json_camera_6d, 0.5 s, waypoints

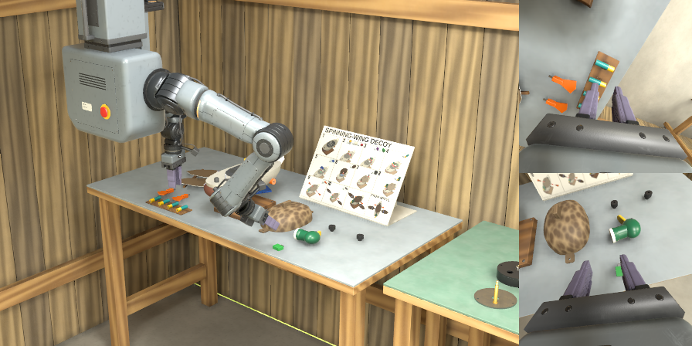R 32 168 2659, 58 43 69, 66 24 -71, 52. L -317 38 2966, 1 94 34, -45 31 -84, 27. Base. Camera 1941, -1 -94 -34
{"right": {"position": [0.032, 0.168, 2.659], "rotation": [0.470, -0.870, 0.146, 0.664, 0.240, -0.708], "gripper": 0.052}, "left": {"position": [-0.317, 0.038, 2.966], "rotation": [0.893, 0.143, -0.427, -0.450, 0.309, -0.838], "gripper": 0.027}, "base": [0.000, 0.000, 0.000]}

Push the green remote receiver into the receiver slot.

{"right": {"position": [0.037, 0.216, 2.634], "rotation": [0.414, -0.907, 0.074, 0.664, 0.245, -0.706], "gripper": 0.052}, "left": {"position": [-0.317, 0.038, 2.966], "rotation": [0.893, 0.142, -0.428, -0.451, 0.309, -0.838], "gripper": 0.027}, "base": [0.000, 0.000, 0.000]}
